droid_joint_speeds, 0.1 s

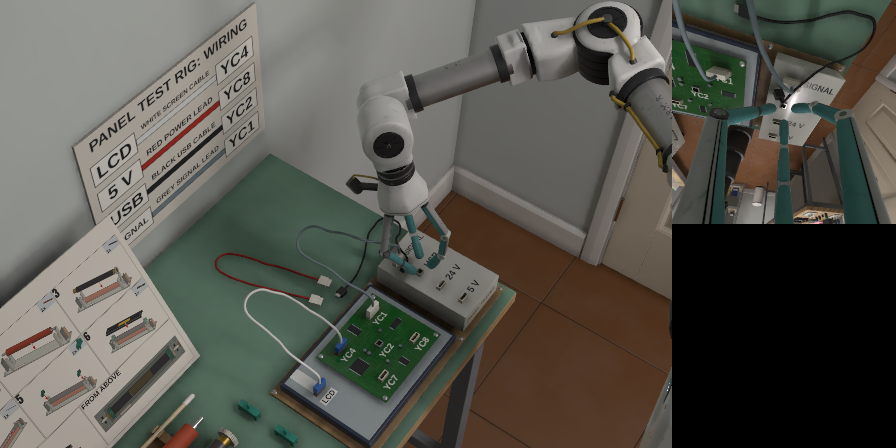R joints 100 48 -115 88 -74 86 -31, 479 -241 83, -28 -1 -96, -38 -92 12, 24, tips 0 -20 200, 17 10 200, -13 8 200. Torso joints 389. Base. Camera 142 731 1437, 29 -56 -78, -89 -46 0

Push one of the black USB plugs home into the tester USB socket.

[0.00, 0.30, 0.08, 0.28, -0.05, -0.33, 0.21, 0.86, 0.000, 0.000, 0.000, 0.000, 0.000, 0.000, 0.000, 0.000, 0.000, 0.000, 0.000, 0.000, 0.00]
